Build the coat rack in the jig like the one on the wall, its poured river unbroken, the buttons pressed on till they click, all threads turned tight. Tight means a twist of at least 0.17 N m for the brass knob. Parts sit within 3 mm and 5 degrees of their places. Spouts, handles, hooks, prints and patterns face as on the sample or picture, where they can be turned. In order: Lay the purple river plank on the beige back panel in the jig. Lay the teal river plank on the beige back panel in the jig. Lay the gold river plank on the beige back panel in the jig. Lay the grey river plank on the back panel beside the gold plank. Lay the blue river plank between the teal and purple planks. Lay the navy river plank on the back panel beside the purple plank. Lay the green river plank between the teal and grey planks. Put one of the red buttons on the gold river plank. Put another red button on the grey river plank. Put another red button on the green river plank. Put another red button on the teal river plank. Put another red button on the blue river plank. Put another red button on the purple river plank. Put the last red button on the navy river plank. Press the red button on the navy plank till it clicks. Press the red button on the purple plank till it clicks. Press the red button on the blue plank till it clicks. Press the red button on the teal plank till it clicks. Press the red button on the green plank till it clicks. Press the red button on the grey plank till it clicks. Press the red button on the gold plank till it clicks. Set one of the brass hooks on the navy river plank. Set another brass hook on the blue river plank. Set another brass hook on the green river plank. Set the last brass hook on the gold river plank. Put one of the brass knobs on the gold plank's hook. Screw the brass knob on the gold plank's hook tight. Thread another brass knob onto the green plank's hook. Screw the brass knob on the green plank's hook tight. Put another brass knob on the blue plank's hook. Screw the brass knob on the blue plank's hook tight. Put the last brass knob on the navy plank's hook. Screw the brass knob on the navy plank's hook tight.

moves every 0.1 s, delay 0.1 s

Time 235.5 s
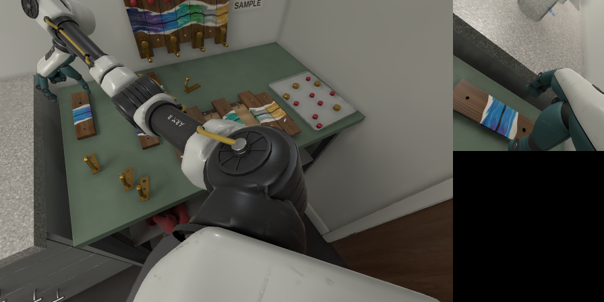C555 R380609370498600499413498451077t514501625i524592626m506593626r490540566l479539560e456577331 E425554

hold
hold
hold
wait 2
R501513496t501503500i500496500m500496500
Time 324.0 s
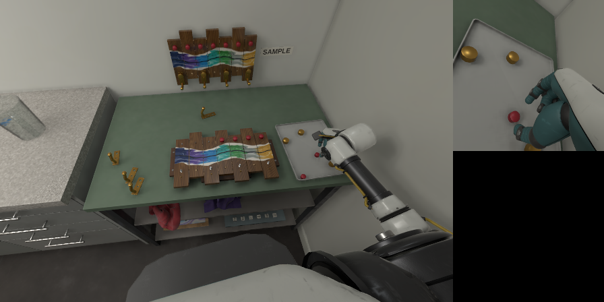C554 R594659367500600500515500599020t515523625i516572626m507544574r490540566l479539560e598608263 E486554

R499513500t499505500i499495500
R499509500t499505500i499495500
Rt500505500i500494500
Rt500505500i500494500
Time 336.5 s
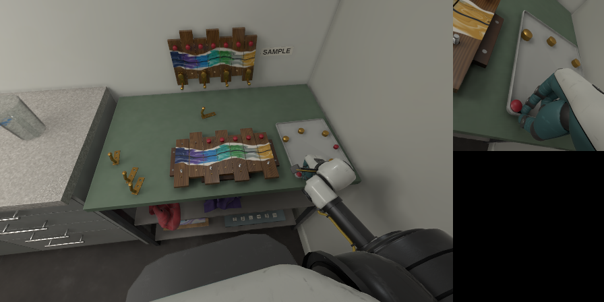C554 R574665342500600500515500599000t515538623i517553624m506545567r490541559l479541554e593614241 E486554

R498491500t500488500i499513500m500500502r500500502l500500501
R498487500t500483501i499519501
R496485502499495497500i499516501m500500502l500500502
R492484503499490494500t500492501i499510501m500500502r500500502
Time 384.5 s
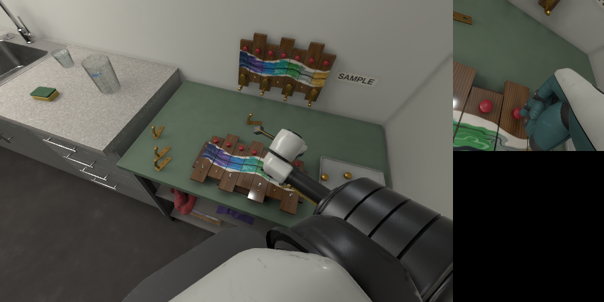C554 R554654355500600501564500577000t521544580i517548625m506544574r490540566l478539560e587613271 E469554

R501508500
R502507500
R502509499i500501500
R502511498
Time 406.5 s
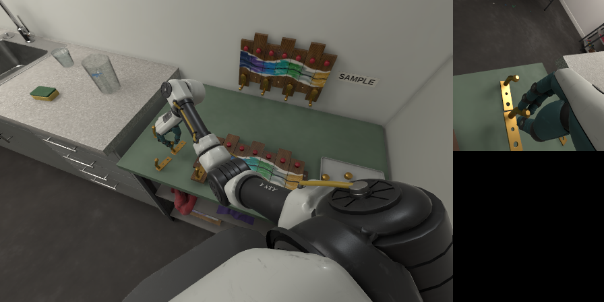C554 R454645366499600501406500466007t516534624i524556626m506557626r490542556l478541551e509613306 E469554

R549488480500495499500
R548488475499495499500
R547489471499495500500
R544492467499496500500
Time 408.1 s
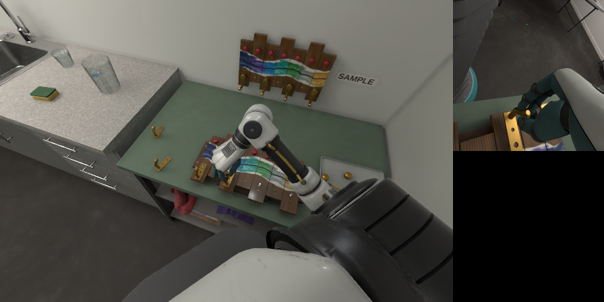C554 R500643330500600501413501450007t515535624i524556626m506558626r490543555l478541551e567620288 E469554

hold
R499501500499500501500
R500502500497499503500
R500502500
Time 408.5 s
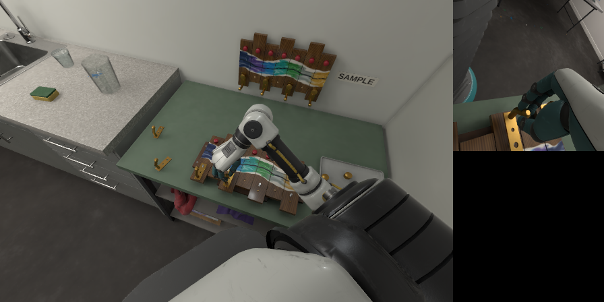C554 R500643330499600500413499450007t515535624i524556626m506558626r490543555l478541551e569619288 E469554

R499502500
R498502499
R498502499
R499502499
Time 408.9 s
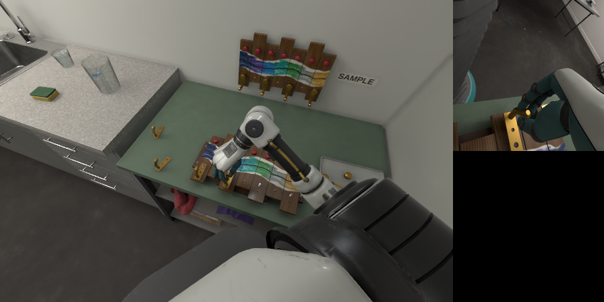C554 R500644330497600498414496450007t515535624i524556626m506558626r490543555l478541551e569619288 E469554

R499502499
hold
hold
R499499500
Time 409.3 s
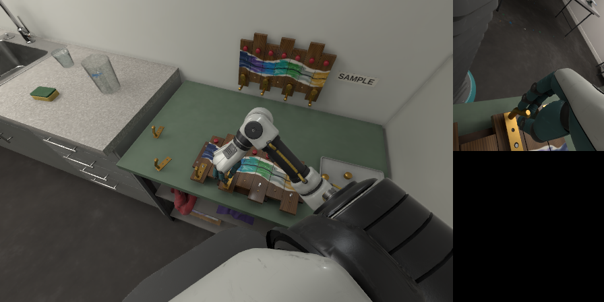C554 R500646330497600498414496450007t515535624i524556626m506558626r490543555l478541551e569620287 E469554

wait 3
Rt500510497
R498499500
hold
hold
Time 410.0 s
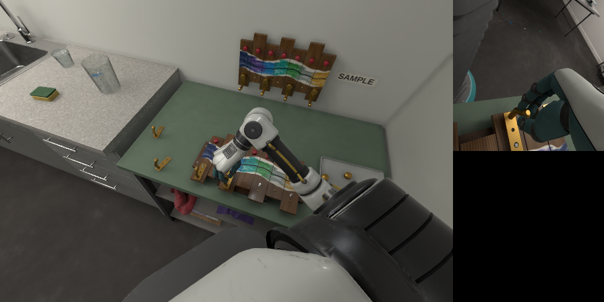C554 R500646330497600498414496450007t515535624i524556626m506558626r490543555l478541551e568620287 E469554

R499498500
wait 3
R499500500500501500500
R499501500
R499501499
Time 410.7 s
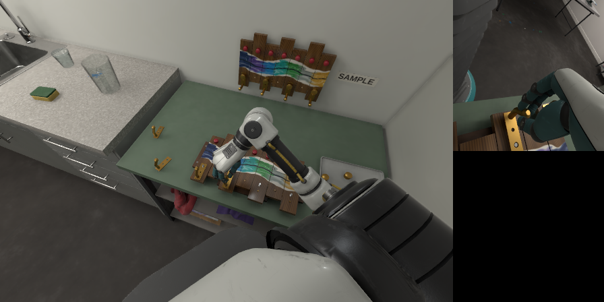C554 R500646330497600498413496450007t515535624i524556626m506558626r490543555l478541551e568620287 E469554

R499501499
R499502499
hold
R499501499
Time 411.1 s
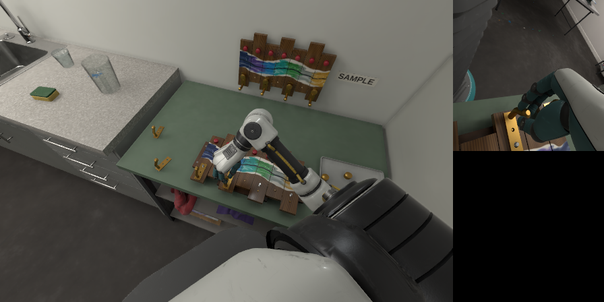C554 R500647330497600498413496450007t515535624i524556626m506558626r490543555l478541551e568620287 E469554

hold
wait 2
Rt500505499i499497499m500497499
R499498500t501500500i500499500m500499500
Rt500498500i500502500m500502500
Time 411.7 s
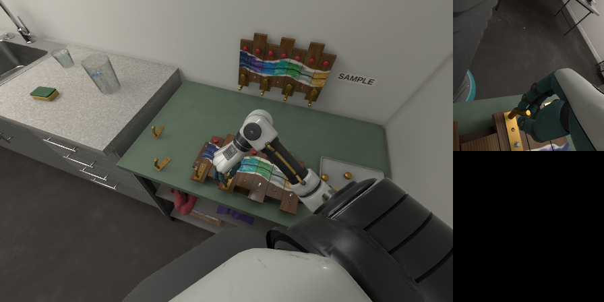C554 R500648330497600498413496450007t515534624i524556625m506558626r490543555l478541551e568621286 E469554

R499496500t500496500i500504500m500504500
R498490499t500490500i501513500m500512500r500499502l500499501
R497483500i500513500m500511500r500496503l501497503
R490478505500500501500t500495500i500509500m500507500r500499505l501498505
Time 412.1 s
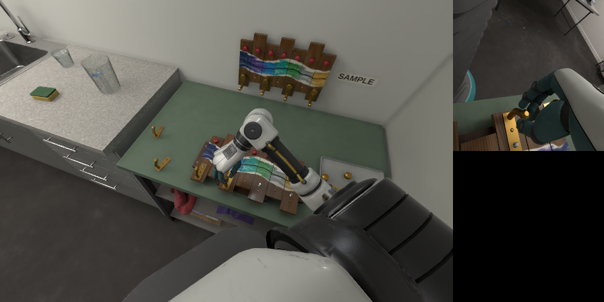C554 R500645330497600498413496450023t515527625i524565626m506566626r490542557l478541551e569619288 E469554

R480477511501500502500i499503500r500499504
R466484518502499504500r500500506
R455493524502498504500i500499500l500500502
R450499526502498504500r500500504
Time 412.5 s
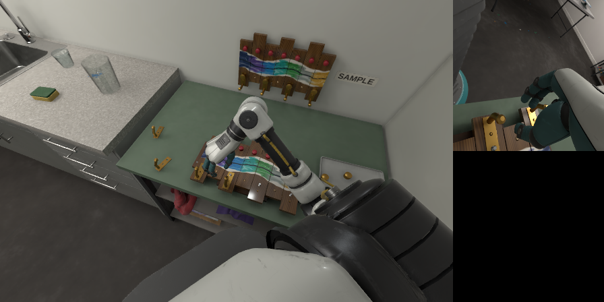C554 R492638335494600499414494450031t515524624i524570626m506570626r490541562l479539556e557622292 E469554

R448502525503497504500r500500502l500500502
R449504524503496504500
R450505523503495503500l500500502
R449505522503494502500
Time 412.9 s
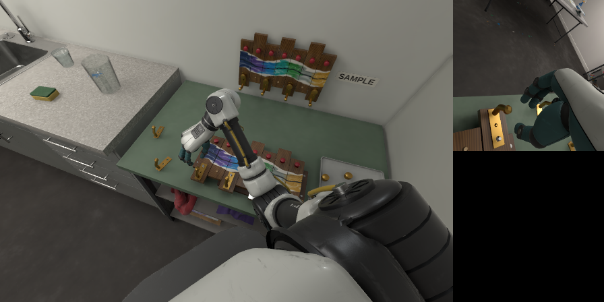C554 R471639345488599501417490446031t515524624i524569626m506570626r490540566l478539558e528623296 E469554

R447506520503493501500
R449507517503491499500
R451507513503488497500l501500500
R459507506502487495500
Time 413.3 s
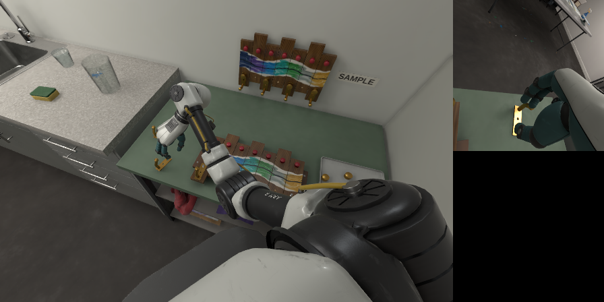C554 R449642354486599502423491437031t515524624i524569626m506570626r490540566l478539559e505614302 E469554

R466507500501485493500
R475506496500486492500
R484504493499488493500
R491503493499491495500
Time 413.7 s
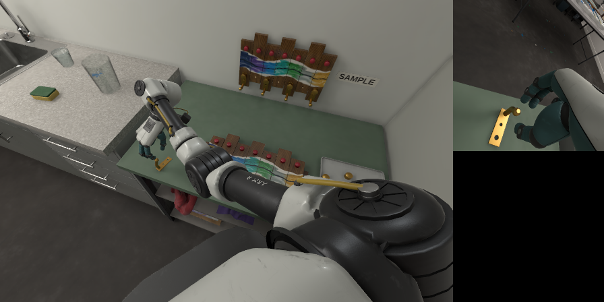C554 R435646355495600501437498422031t515524624i524569626m506570626r490540566l479539559e489597308 E469554

R496501495
hold
hold
hold
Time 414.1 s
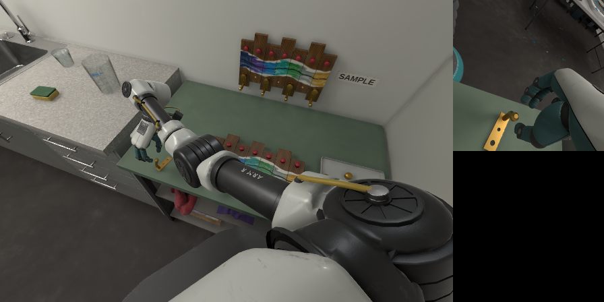C554 R433647354500600500444500417031t515524624i524569626m506570626r490540566l479539559e485591310 E469554

hold
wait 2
R501498498
hold
hold
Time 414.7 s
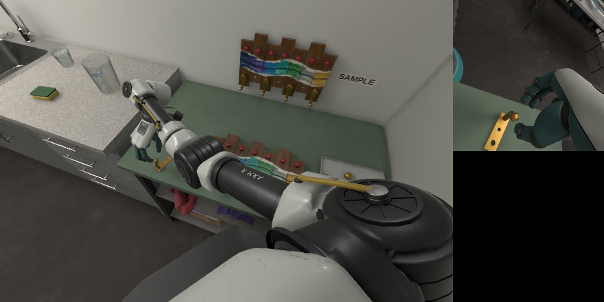C554 R433647354500600500444500417031t515524624i524569626m506570626r490540566l479539559e486592310 E469554

hold
R500505498
R500512498
R500515498
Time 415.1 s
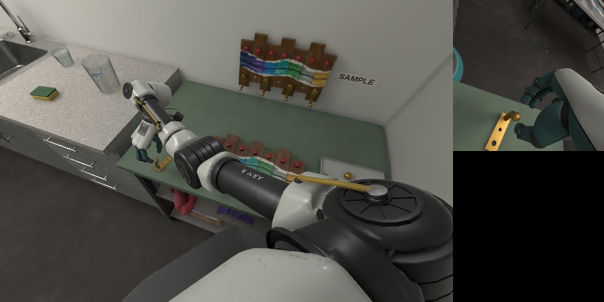C554 R433649353500600500444500417031t515524624i524569626m506570626r490540566l479539559e486592310 E469554

R499513498
R499510498
R500507498
hold
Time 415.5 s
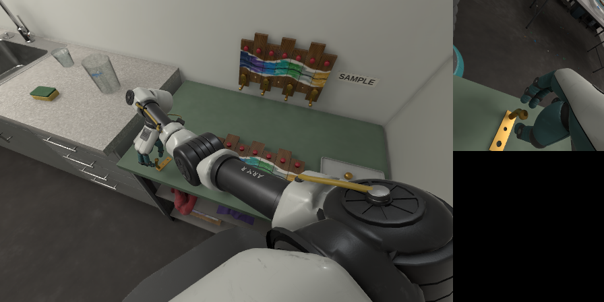C554 R433654353500600500444500417031t515524624i524569626m506570626r490540566l479539559e485590311 E469554

R500500499
hold
hold
hold
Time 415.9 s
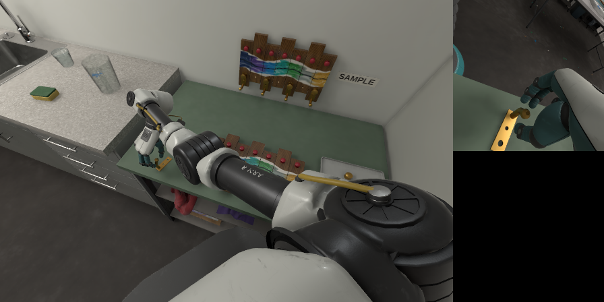C554 R433655353500600500444500417031t515524624i524569626m506570626r490540566l479539559e485590311 E469554

Rt500505500i500494500m500494500
R500498498
Rt500505500i500494500m500494500
Rt500505500i500494500m500494500
Rt500504500i500494500m500494500
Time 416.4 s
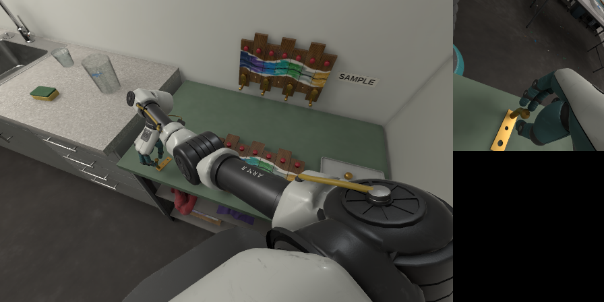C554 R433655353500600500444500417017t515530625i524562626m506562626r490540566l479539559e485590311 E469554

Rt500505500i500493500m500494500
Rt500505500i500493500m500494500
Rt500501500i500493499m500494499
Rt500504498i499497498m500497498
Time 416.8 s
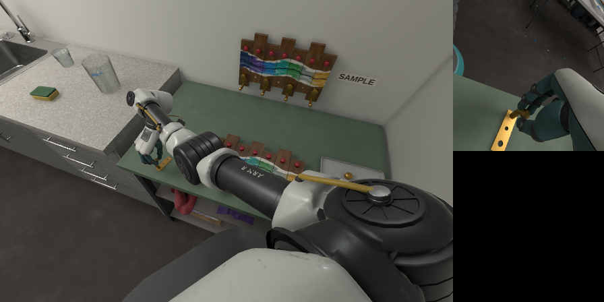C554 R433655353500600500444500417009t515532625i525556626m506557627r490540566l479539559e485590311 E469554

Rt501510497i498497498m500497497r500500498l500500498
Rt501514496m500497498r500500497
Rt501512497i499496499m500496498r500500497l501500497
Ri499495498m500495498r500500497
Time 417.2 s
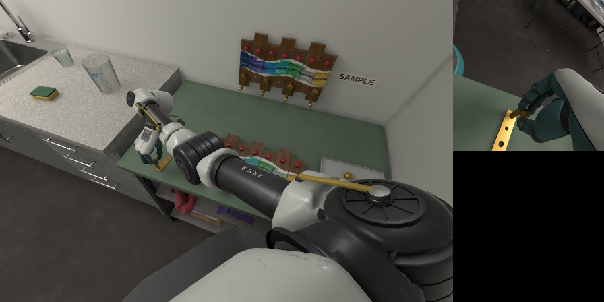C554 R433655353500600500444500417008t515534624i524556626m506557626r490540563l479539557e485590311 E469554

Rt501510497i499494498m500494497r500500497l501501498
Rr500500497l500500498
hold
Rr500500497l500500498
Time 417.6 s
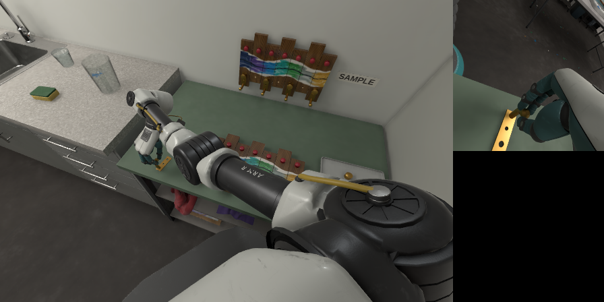C554 R433655353500600500444500417007t515534624i524556626m506557626r490540560l479539554e485590311 E469554

hold
R500495498
R501491499501500500500r500501498l500501498
R509484504503500501500
R521480509505500503500
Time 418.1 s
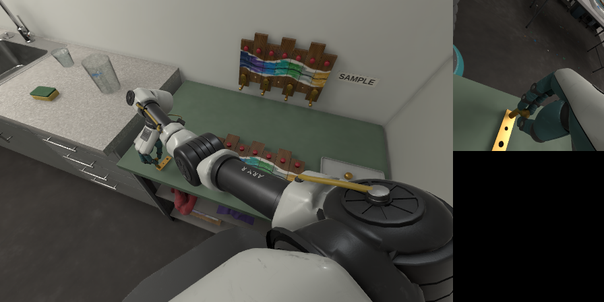C554 R434653354499600501444500417007t515534624i524556626m506557626r490541557l479540552e487593310 E469554

R534482515508500505500r499501499l500501499
R544488518510500506500
R548490519511500507500
R550490519511500507500t502510497r500502499
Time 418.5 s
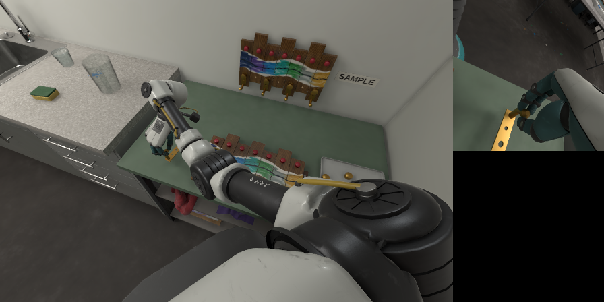C554 R448647361492599513443506418007t515534624i524556626m506557626r490542556l478541551e499607307 E469554

R549490516510499506500
R549490513510499505500
R550490510509498505500
R552489506508498505500
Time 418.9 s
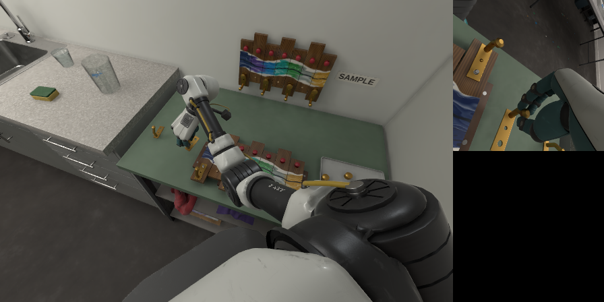C554 R466644368484595526443512419007t516534624i524556626m506557626r490543555l478541551e513613307 E469554

R552490501506498503500
R553491496505498502500
R550494490503497501500
R549495483501496499500
